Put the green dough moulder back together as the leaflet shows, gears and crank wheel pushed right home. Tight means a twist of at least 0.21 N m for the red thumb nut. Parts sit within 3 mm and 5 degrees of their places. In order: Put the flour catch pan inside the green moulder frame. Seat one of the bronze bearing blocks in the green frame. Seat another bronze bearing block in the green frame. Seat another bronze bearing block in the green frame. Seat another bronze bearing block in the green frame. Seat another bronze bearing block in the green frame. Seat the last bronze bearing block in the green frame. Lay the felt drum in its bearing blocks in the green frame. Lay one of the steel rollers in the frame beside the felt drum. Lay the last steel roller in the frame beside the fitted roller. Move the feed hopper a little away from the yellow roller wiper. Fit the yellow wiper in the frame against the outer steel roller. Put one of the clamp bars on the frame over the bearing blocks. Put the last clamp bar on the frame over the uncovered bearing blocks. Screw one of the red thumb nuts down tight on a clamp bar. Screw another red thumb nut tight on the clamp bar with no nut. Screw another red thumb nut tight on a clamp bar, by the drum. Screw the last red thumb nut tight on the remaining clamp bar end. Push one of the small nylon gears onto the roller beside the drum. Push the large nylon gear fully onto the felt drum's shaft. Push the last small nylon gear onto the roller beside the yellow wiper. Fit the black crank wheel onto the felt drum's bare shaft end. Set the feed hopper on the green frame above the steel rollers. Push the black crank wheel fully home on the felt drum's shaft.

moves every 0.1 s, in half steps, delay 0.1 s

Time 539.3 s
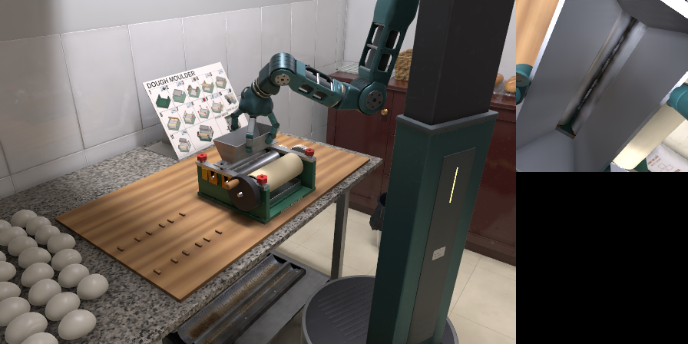C526 R494617534489599508576514437095t500427651i542524652m459524652e574585536

R500510500
R500508500
R502504500
R502502500
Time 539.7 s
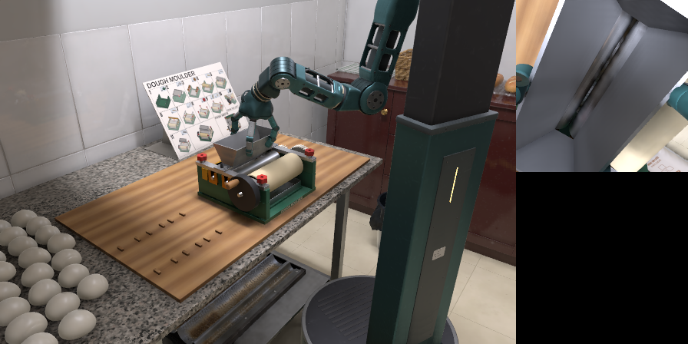C526 R494619534489599508576514437095t500427651i542524652m459524652e574585536

hold
hold
R500502500t500508502i498499500m503499500
Rt500501500i500500501m500500501
Rt500499500i501500500m499500500
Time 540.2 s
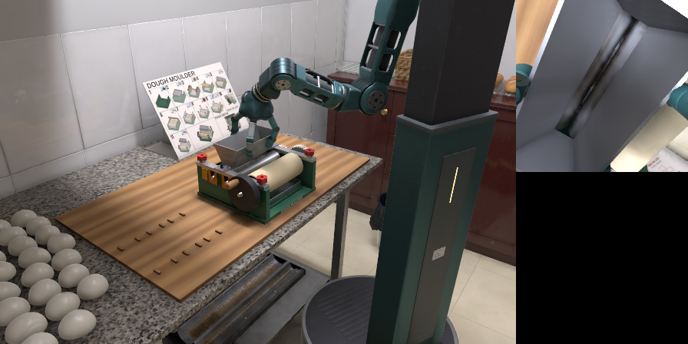C526 R494619534488599509576515437096t500426651i542524652m459524653e574585536

Rt500499500i501501500m499501500
Rt500499500i502501500m498501500
Rt500499500i503502500m497502500
Rt500497500i512507499m488507499
Rt500494501i521512499m478513499
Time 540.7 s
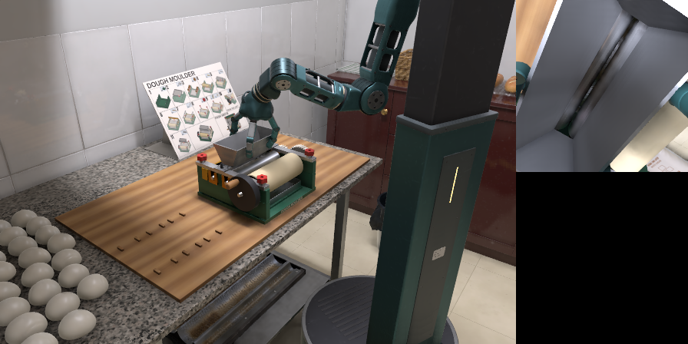C526 R494620534488599509576514437104t500423651i545526653m456526653e575585536

Rt500492501i524514498m478513499
Rt500495501i515508499
Rt500499501i505503500m495503500
Rt500503501
